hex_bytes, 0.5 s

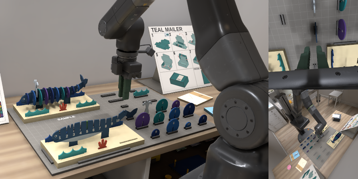R -1 387 981, 0 100 -1, 57 -1 -82, 14. Base. Camera 487, 3 35 94, 100 -9 0

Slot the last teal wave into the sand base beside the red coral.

C6949087D800800800DEF800800800
